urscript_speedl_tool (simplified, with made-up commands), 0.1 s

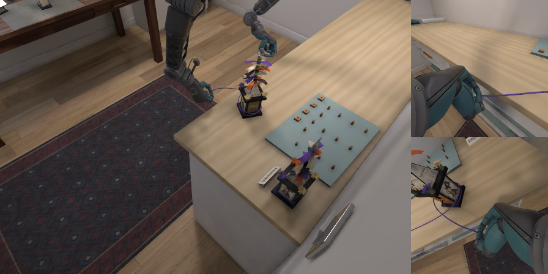R 37 788 872, 58 55 61, 24 60 -76, 0, tips 18 39 106, 20 49 107, 7 45 63, -11 43 56. L 335 809 1166, 1 85 -53, -98 -10 -17, 0, tips 17 -39 105, 20 -48 107, 7 -45 63, -10 -43 56. Base. Camera 1612, 1 79 62, 100 -1 0

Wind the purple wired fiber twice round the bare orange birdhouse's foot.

right: speedl(in_tool([-0.001, -0.066, 0.093, 0.05, 0.34, 0.44]), a=5)
right: rq_move(255)
right: set_thumb([0.000, 0.000, 0.000])
right: set_index([0.000, 0.000, 0.000])
right: set_middle([0.000, 0.000, 0.000])
right: set_ring([0.000, 0.000, 0.000])
left: speedl(in_tool([-0.018, 0.029, 0.000, 0.19, -0.10, -0.44]), a=5)
left: rq_move(255)
left: set_thumb([0.000, 0.000, 0.000])
left: set_index([0.000, 0.000, 0.000])
left: set_middle([0.000, 0.000, 0.000])
left: set_ring([0.000, 0.000, 0.000])
set_base([0.000, 0.000, 0.00])
